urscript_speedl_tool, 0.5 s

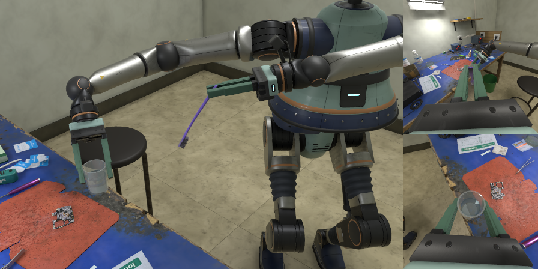R -264 594 787, 23 69 -68, -95 0 -32, 54. L 17 388 821, -98 16 -8, -8 -1 100, 10. Camera 638, -1 52 85, 100 2 0

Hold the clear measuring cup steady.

speedl(in_tool([0.017, -0.022, -0.012, 0.00, 0.00, 0.00]), a=5) # right
rq_move(98) # right
speedl(in_tool([0.000, 0.000, 0.000, 0.00, 0.00, 0.00]), a=5) # left
rq_move(254) # left
